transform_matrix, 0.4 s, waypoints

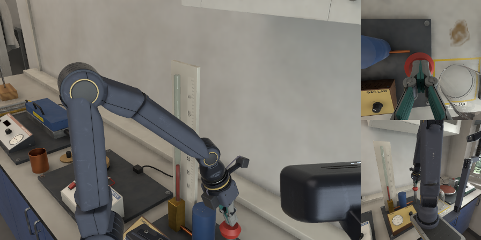R 411 -99 1060, 34 -11 -94, 1 -99 12, 0. Camera -118 -492 1632, 61 67 -42, 74 -67 0
matrix: 0.942 0.007 0.336 0.411 0.047 -0.993 -0.109 -0.099 0.333 0.118 -0.936 1.060; gripper: 0.000

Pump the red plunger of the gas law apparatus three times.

matrix: 0.943 0.009 0.333 0.411 0.047 -0.993 -0.106 -0.098 0.330 0.115 -0.937 1.080
